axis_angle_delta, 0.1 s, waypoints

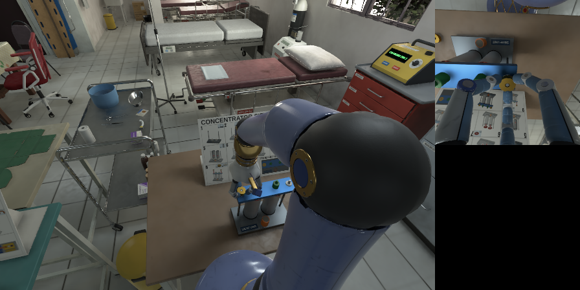R 374 -31 195, 0 0 -100, 46 89 0, 24, tips 0 -20 146, 18 9 146, -17 10 145. Base. Camera 21 132 760, 71 -16 -69, -23 -97 0

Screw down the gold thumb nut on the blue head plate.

position: 0.0 0.1 0.1; rotation: 0.00 0.00 -1.00 55.6; gripper: 0.9; thumb: 0.0 1.1 -0.5; index: -1.5 -0.6 -0.7; middle: 1.2 -0.7 -0.6
base: 0.1 0.0 0.1
